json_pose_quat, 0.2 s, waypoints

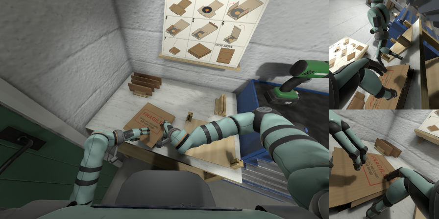R 366 18 40, 5 34 -94, 99 9 9, 81, tips 13 -11 103, 18 86 105, 3 90 105. L 336 117 65, 31 -31 -90, -37 83 -41, 50, tips 13 -8 105, 18 -70 105, 4 -71 105. Base. Head 1 49. Camera 108 2 594, 60 1 -80, 2 -100 0
{"right": {"position": [0.366, 0.018, 0.040], "rotation": [0.093, -0.658, -0.733, -0.145], "gripper": 0.081, "thumb": [0.013, -0.011, 0.103], "index": [0.018, 0.086, 0.105], "middle": [0.003, 0.090, 0.105]}, "left": {"position": [0.336, 0.117, 0.065], "rotation": [0.118, -0.220, 0.950, -0.190], "gripper": 0.050, "thumb": [0.013, -0.008, 0.105], "index": [0.018, -0.070, 0.105], "middle": [0.004, -0.071, 0.105]}, "base": [0.000, 0.000, 0.000], "head": [0.018, 0.849]}

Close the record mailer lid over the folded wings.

{"right": {"position": [0.366, 0.018, 0.039], "rotation": [0.097, -0.661, -0.730, -0.145], "thumb": [0.013, -0.010, 0.104], "index": [0.018, 0.089, 0.104], "middle": [0.002, 0.089, 0.105]}, "left": {"position": [0.340, 0.114, 0.053], "index": [0.018, -0.071, 0.105], "middle": [0.004, -0.070, 0.105]}}
